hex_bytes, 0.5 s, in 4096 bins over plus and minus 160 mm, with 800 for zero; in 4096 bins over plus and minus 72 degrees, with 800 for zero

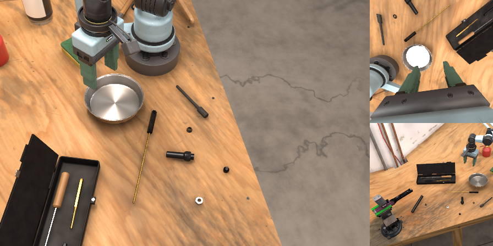R -113 652 546, -4 100 -6, -53 -7 -85, 58. Camera 867, 8 83 55, 100 -10 0

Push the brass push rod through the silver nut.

97069FA387FB7C63849D2
